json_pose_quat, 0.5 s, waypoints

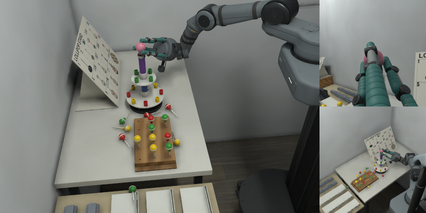R 673 -128 284, 55 70 46, 49 -71 50, 36. Base. Camera 522 1007 906, 6 -77 -63, -100 -4 -4
{"arm": {"position": [0.673, -0.128, 0.284], "rotation": [0.131, -0.378, -0.355, -0.845], "gripper": 0.036}, "base": [0.000, 0.000, 0.000]}

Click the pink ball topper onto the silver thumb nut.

{"arm": {"position": [0.674, -0.127, 0.282], "rotation": [0.132, -0.383, -0.358, -0.841], "gripper": 0.030}}
